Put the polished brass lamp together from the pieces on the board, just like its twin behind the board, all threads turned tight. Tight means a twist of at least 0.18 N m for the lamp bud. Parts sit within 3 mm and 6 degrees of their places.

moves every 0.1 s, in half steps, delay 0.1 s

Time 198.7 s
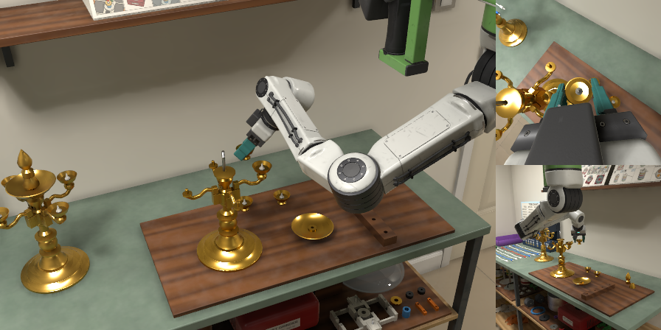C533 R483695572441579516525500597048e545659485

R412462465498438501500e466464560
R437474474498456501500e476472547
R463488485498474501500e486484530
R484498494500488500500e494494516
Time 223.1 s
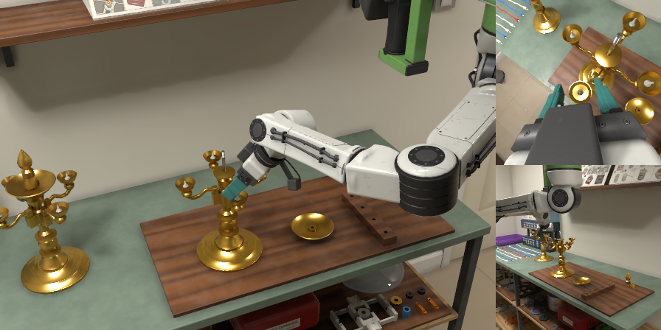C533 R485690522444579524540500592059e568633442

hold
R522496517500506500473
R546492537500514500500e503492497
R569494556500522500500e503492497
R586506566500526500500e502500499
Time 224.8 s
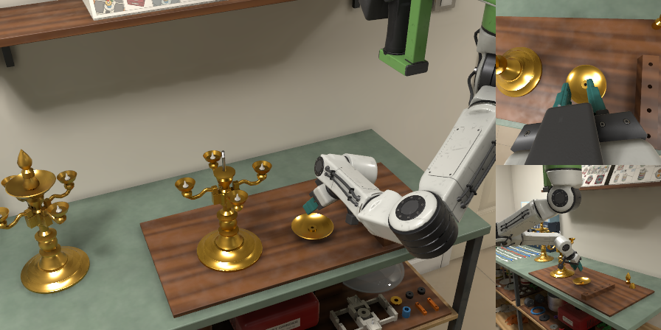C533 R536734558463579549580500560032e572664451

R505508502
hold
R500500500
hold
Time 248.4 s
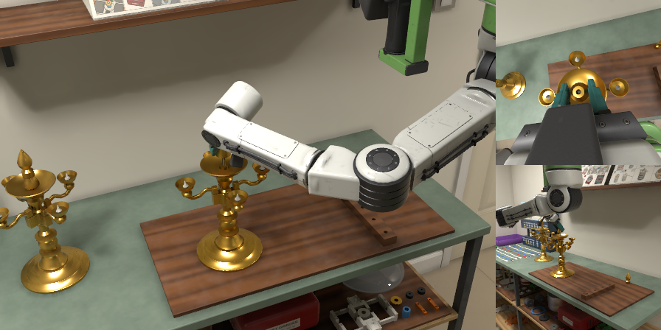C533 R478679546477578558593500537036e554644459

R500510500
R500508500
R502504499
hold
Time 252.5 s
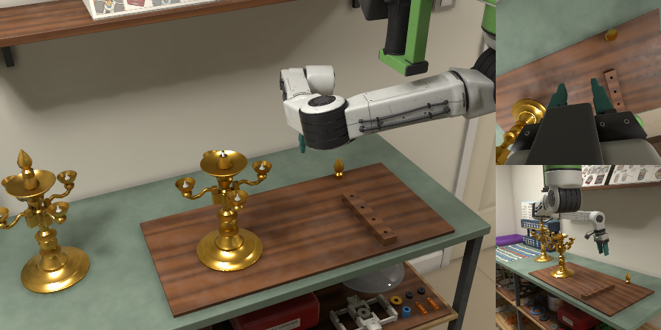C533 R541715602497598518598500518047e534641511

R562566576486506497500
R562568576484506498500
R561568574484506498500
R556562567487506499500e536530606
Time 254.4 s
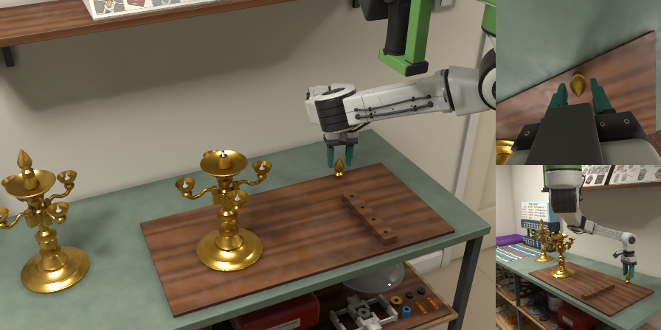C533 R561748628500600500599500511043e549660552

R500530500
R500512500
hold
R500500500
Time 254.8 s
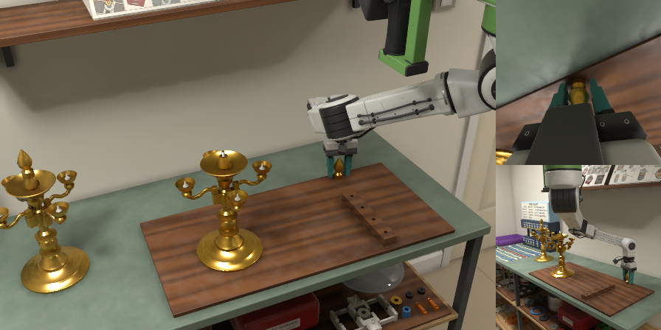C533 R562754628500600500599500511043e550663553

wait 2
R500498500500500500460
R500498500500500500460
R500498500500500500460
Re498492501
R499500498500500500462
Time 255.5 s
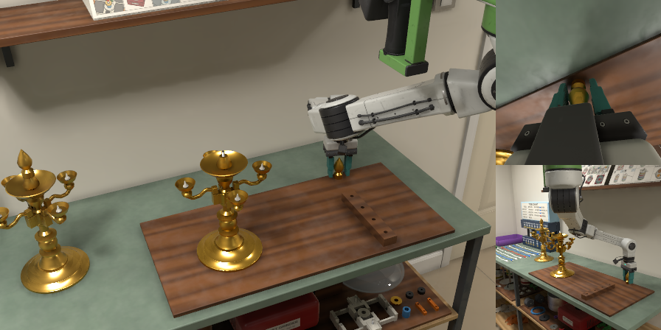C533 R562754628500600500599500511034e550662553

hold
R500492500
R500480500
R492460492500492500500
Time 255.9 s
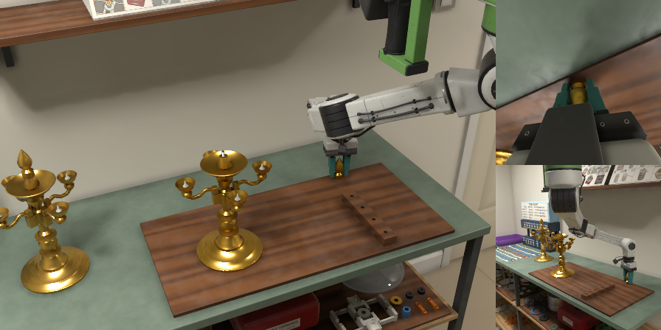C533 R561753628500600500599500511032e550661553

R477444477500478500500
R457432455500462500500
R439426437500446500500e457462423
R428424426500436500500e458460416
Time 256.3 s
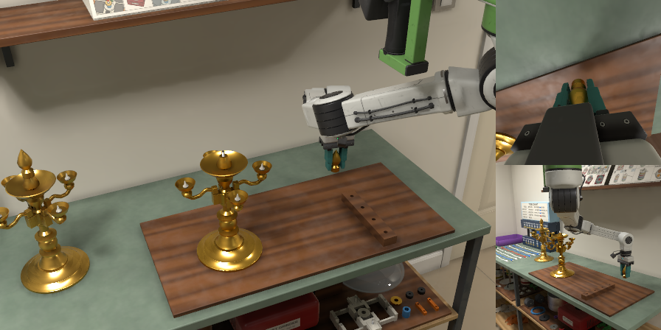C533 R555741621500600500595500531032e542655541

R426426422499432498500e465462411
R426426422499430498500e472464412
R424424423500430500500e478462416
R424426423500432500500e484464416
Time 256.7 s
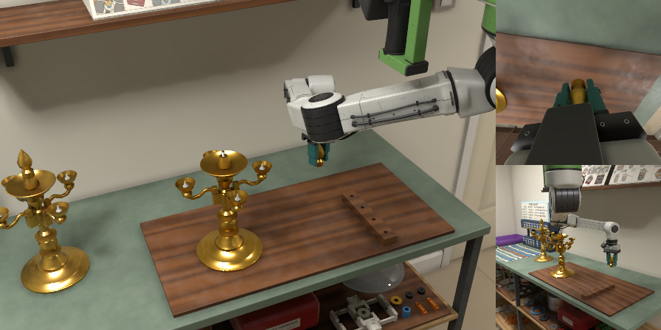C533 R539725605500600500568500573032e536647522

R425426425500432500500e489464422
R425426425498432501500e494466429
R427426424499432498500e497464432
R426426422499434498500e500460433
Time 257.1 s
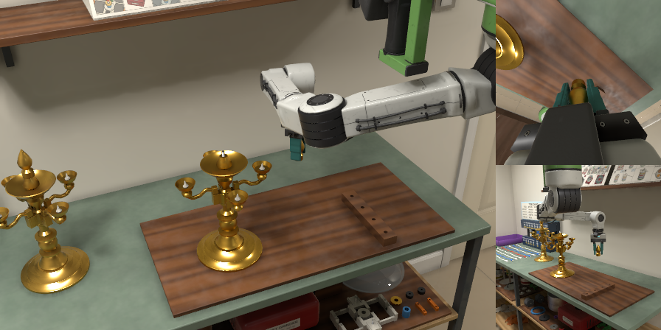C533 R523710589500600500524500597032e534639506

R426426422500434500500e504472438
R425424425500432500500
R425426425500432500500
R424426423498432501500e507476460
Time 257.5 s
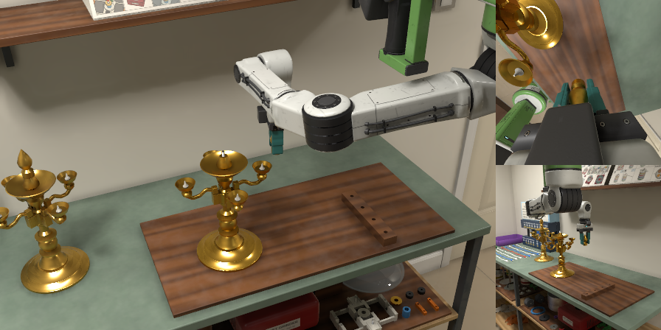C533 R507694573500600501475500597032e535633494

R426426422498432501500e506478467
R425426425500432500500e503480477
R425426425500434500500e504486483
R431430429498438501500e503494492
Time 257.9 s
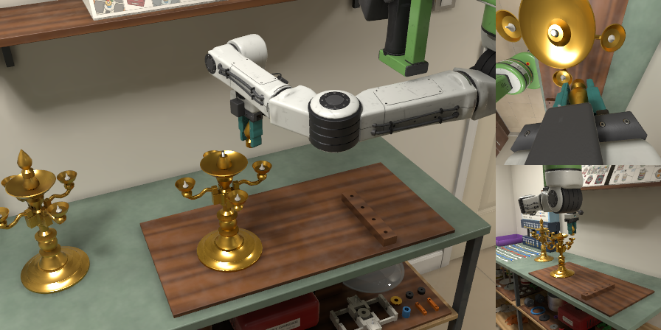C533 R491679556500600500431500572032e536629488

R441442438498446501500e500496500
R455460456498458501500e500500504
R473476472498474501500e500502504
R488492488498488501500e500506504
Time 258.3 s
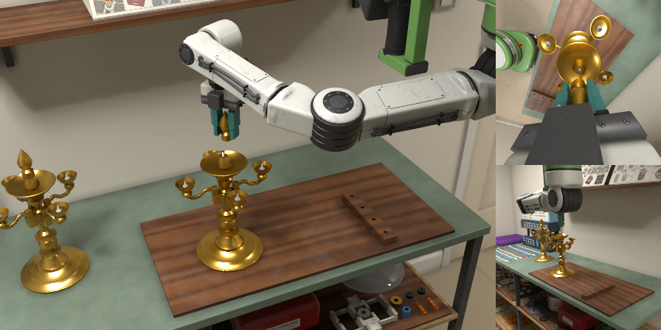C533 R480668545501600500410501543032e536629488

Re501506502
R498498501
hold
hold
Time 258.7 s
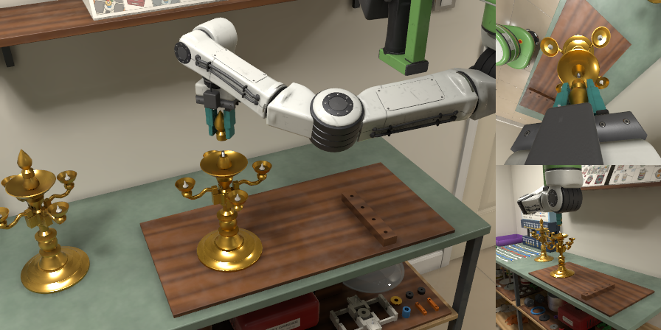C533 R479667544500600499408500540032e536630489

hold
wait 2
R500514500e503498492
R500532500e504502490
R499536498e504504490
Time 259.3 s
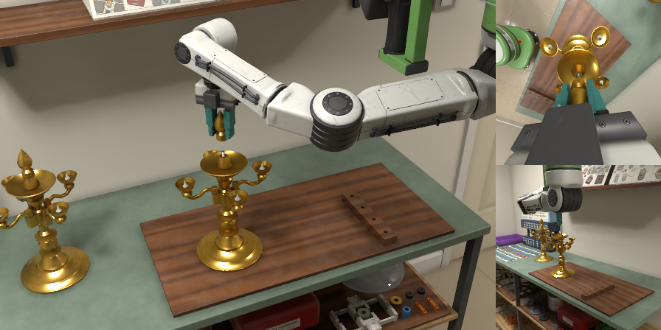C533 R479670544500600499408500540032e536630488

R500528500
R500516500
R500504500501500502500
hold
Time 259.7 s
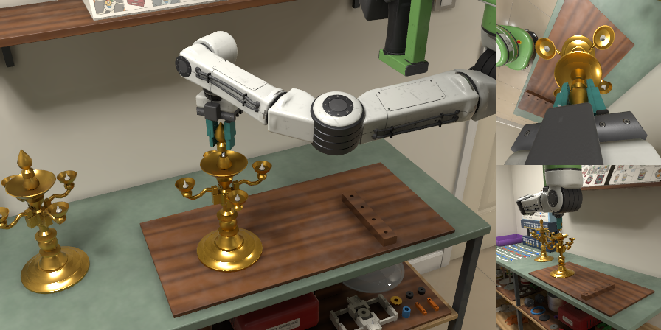C533 R478675544500600499408500540032e537631487

hold
hold
R502502499
R502506499
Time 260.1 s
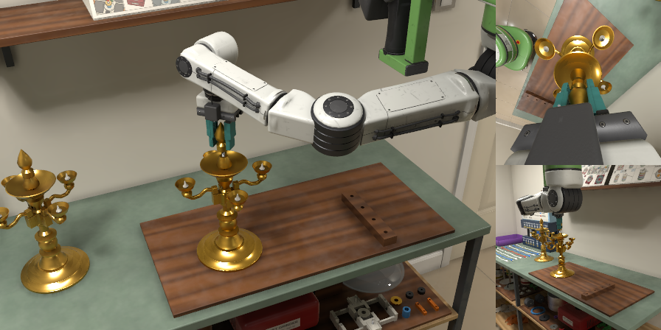C533 R478675544499600500408500540032e537631487

R500510500
R500510500
R500510500
R500506500
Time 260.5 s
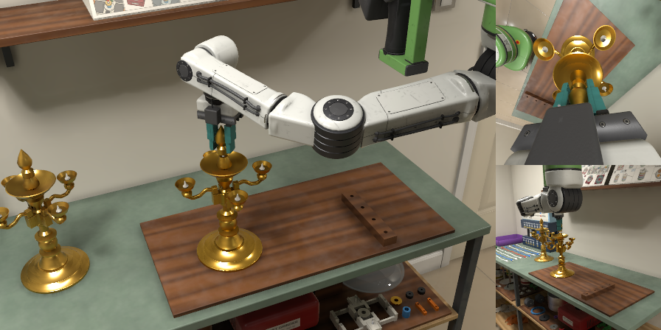C533 R478678544500600500408500540032e537633487

hold
R500498500
hold
hold
R501500502
R501502502
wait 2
R501502502502544499500
R501502502502586499500
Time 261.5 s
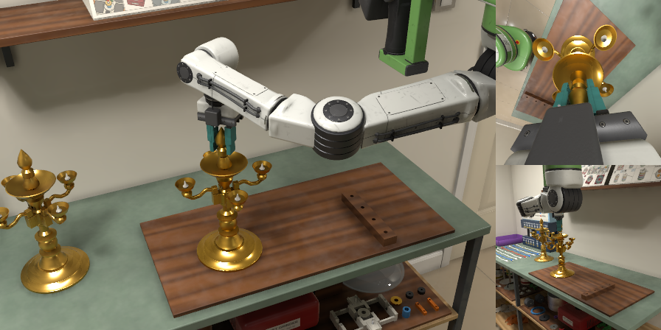C533 R479678544500600500410500543032e537633487

R501502502500604500500e499490498
R501502502500606500500
R500502500500606500500
R502502499500606500500e499494498
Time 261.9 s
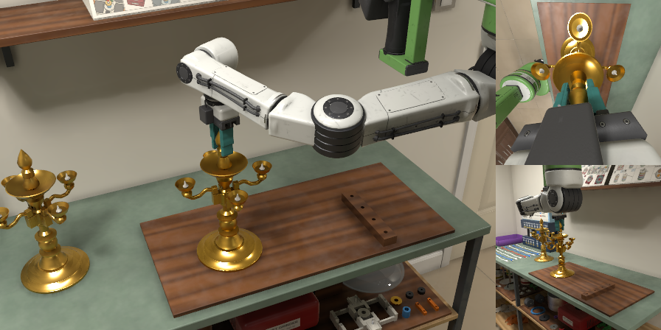C533 R478678544500600500464500593032e537632487

R502502499500606500500
R502502499500606500500
R502502499500606500500e499490498
R502502499500604500500
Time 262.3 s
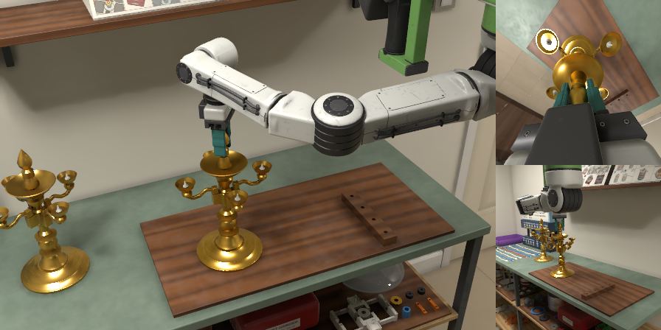C533 R478678544500600500539500592032e537630486

R502502499500604500500
R502502499500606500500
R502502499500606500500e498494501
R502502499500604500500
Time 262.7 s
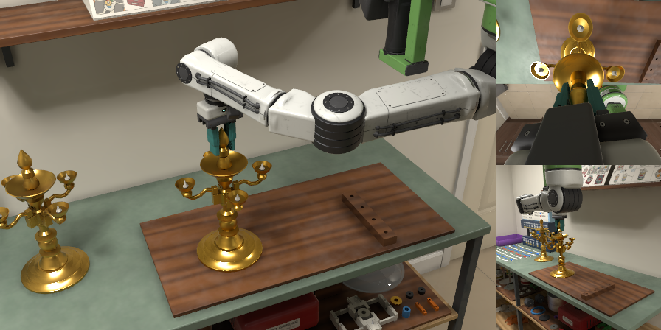C533 R479678544500600500592500538032e537629486

R501502497500604500500
R499502498500606500500e501494497
R499502498500606500500
R499502498500604500500
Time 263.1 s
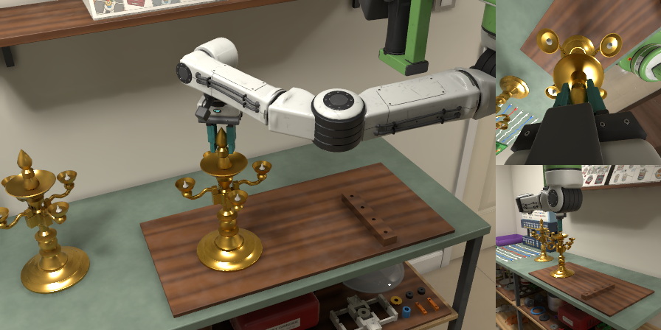C533 R479678544500600500593500463032e537628486

R499502498500604500500
R499502498500606500500
R500502500500606500500
R500502500500604500500
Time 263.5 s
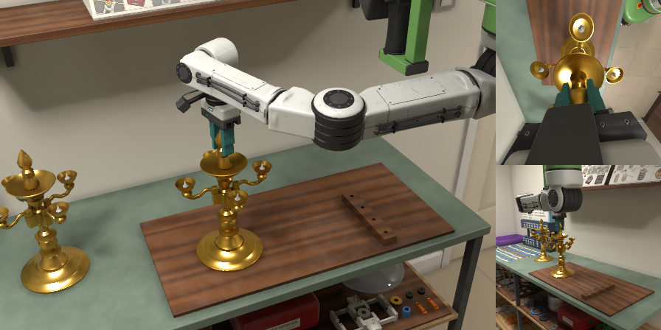C533 R479678544500600500541500409032e537628486

R500502500500604500500
R498502501500598500500
R498502501500564500500
hold
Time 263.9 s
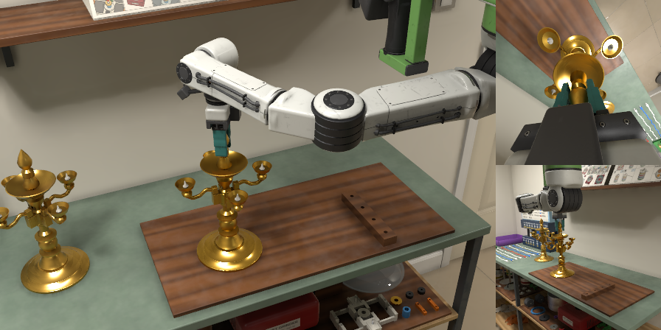C533 R479678544500600500471500404032e537628486

hold
hold
R500498500500500500500
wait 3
R500500500500500500510
R500500500500500500508
hold
